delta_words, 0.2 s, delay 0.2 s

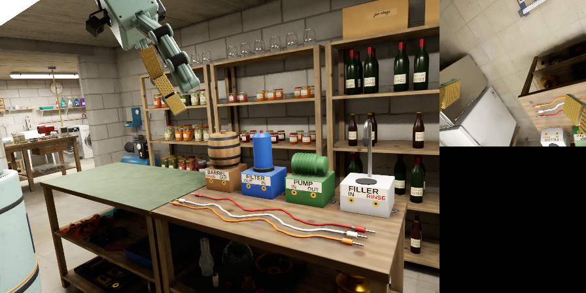R -68 5 566, 45 89 -10, -25 24 94, 176. Base. Camera 1263, -1 17 99, 100 8 0

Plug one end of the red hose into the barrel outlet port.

R down 27 open 1 B500500500
